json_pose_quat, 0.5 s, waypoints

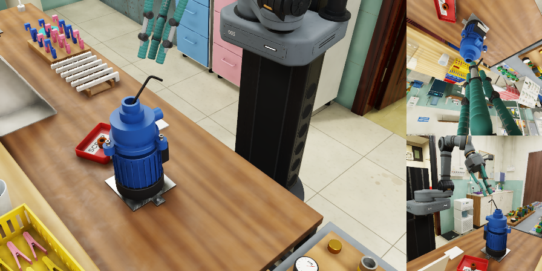R 553 80 320, 49 6 -87, -83 34 -44, 26. Base. Camera 1048 639 732, -58 -50 -64, -66 75 1
{"arm": {"position": [0.553, 0.080, 0.320], "rotation": [0.223, -0.563, 0.786, -0.122], "gripper": 0.026}, "base": [0.000, 0.000, 0.000]}

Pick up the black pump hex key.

{"arm": {"position": [0.553, 0.093, 0.312], "rotation": [0.182, -0.626, 0.703, -0.282]}}
